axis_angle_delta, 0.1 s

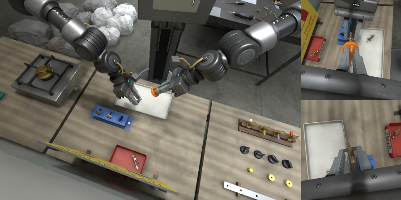R 548 -151 985, 28 49 -82, 96 -19 21, 28. L 544 -60 1080, 3 -69 -72, -93 24 -27, 10. Base. Camera 822 -107 1562, -43 3 -90, -5 100 5

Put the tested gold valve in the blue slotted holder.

right position: 0.0 0.0 0.0; gripper: 0.0
left position: 0.0 0.3 0.5; rotation: 0.40 0.64 -0.66 0.1; gripper: 0.0
base: 0.0 0.0 0.0
